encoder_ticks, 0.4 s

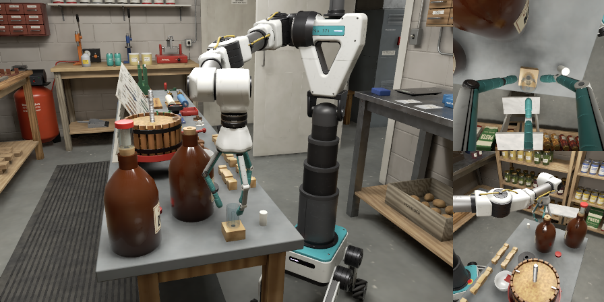R joints 80 5 -81 36 -104 86 96, 698 4 89, 0 0 -100, -42 91 0, 54, tips 0 -33 199, 29 17 200, -29 17 199. Torso joints 379. Camera 1372 422 508, -79 -51 -33, -54 84 0
2960,2102,1129,2452,869,3023,3136,54,0,-33,199,29,17,200,-29,17,199,379

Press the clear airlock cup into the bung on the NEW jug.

2931,2086,1122,2415,861,2986,3117,54,0,-34,199,28,16,199,-29,16,199,379
